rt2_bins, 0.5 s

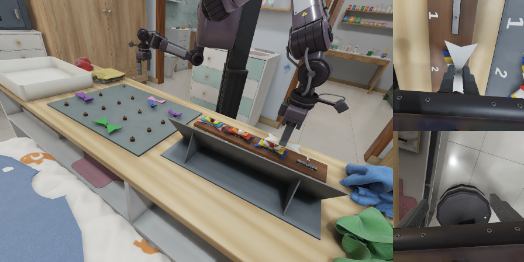R 441 -110 805, 0 0 -100, -26 -96 0, 110. L -136 669 861, 0 0 -100, 58 81 0, 14. Base. Camera 184 1130 1157, -9 -84 -53, -99 3 12

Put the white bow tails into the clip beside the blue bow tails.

0 128 128 128 128 128 128 0 71 157 117 128 128 128 235 128 128 128
